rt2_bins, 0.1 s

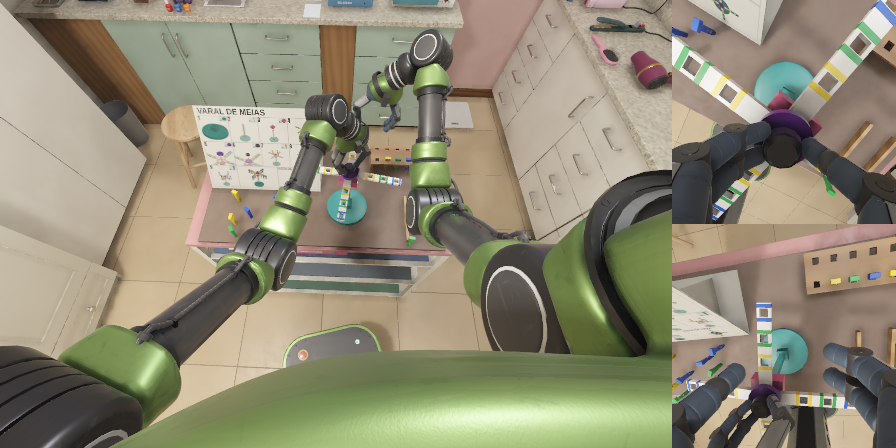R 675 -254 338, 9 13 -99, -29 -95 -15, 65, tips 0 -42 145, 12 41 147, -12 41 147. L 594 -168 262, 0 2 -100, 18 -98 -2, 25, tips 0 22 145, 12 -19 146, -12 -21 146. Base. Camera 96 -16 934, 43 -9 -90, -22 -98 0

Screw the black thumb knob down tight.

0 128 128 128 128 128 128 122 128 128 128 128 128 128 128 128 128 128 129 128 128 128 126 234 128 126 128 128 130 128 128 129 128 128 128 128
